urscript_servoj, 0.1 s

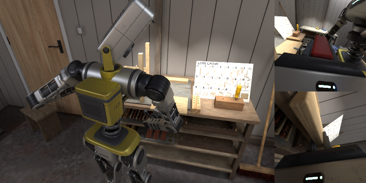R joints 22 14 -81 63 111 78 34, 479 -115 781, 98 -21 0, 0 0 100, 18. L joints -51 43 22 137 -43 63 -93, 208 149 1057, 16 -99 3, -99 -16 0, 42. Torso joints 471. Base. Camera -560 -461 1620, 74 41 -53, 46 -89 -4
servoj([0.3825, 0.2399, -1.4059, 1.1035, 1.9318, 1.3579, 0.5924]) # right
rq_move(214) # right
servoj([-0.8824, 0.7533, 0.3887, 2.3932, -0.7496, 1.0942, -1.6287]) # left
rq_move(158) # left
set_torso([0.471])
set_base([0.000, 0.000, 0.0000])

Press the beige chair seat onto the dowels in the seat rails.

servoj([0.3823, 0.2398, -1.4043, 1.1056, 1.9352, 1.3555, 0.5888]) # right
rq_move(255) # right
servoj([-0.8820, 0.7532, 0.3886, 2.3935, -0.7479, 1.0944, -1.6291]) # left
rq_move(181) # left
